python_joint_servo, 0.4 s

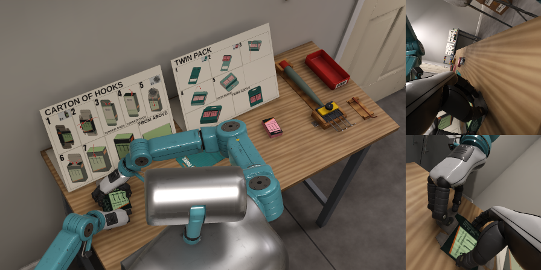R joints 68 33 -88 91 74 -46 -12, 471 -73 19, -2 -7 -100, 37 93 -7, 75, tips 15 2 124, 21 92 126, 4 92 126. L joints 43 27 -69 102 62 -44 -63, 408 -31 18, 45 -25 -86, 36 93 -8, 23, tips 17 -28 125, 22 -66 126, 4 -65 125. Torso joints 360. Base. Camera -318 417 1567, 42 -45 -79, -65 -76 9
right.servo_j([1.194, 0.577, -1.537, 1.580, 1.287, -0.795, -0.213])
right.gripper.move(0.075)
right.move_thumb(0.015, 0.002, 0.124)
right.move_index(0.021, 0.092, 0.126)
right.move_middle(0.004, 0.092, 0.126)
left.servo_j([0.758, 0.472, -1.201, 1.772, 1.076, -0.764, -1.093])
left.gripper.move(0.023)
left.move_thumb(0.017, -0.028, 0.125)
left.move_index(0.022, -0.066, 0.126)
left.move_middle(0.004, -0.065, 0.125)
torso.move(0.360)
base.move(0.000, 0.000, 0.000)

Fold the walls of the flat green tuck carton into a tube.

right.servo_j([1.174, 0.595, -1.529, 1.586, 1.294, -0.759, -0.237])
right.move_index(0.021, 0.092, 0.125)
right.move_middle(0.004, 0.091, 0.125)
left.servo_j([0.754, 0.471, -1.203, 1.765, 1.079, -0.759, -1.100])
left.move_thumb(0.017, -0.027, 0.125)
left.move_index(0.021, -0.065, 0.126)
left.move_middle(0.004, -0.066, 0.125)
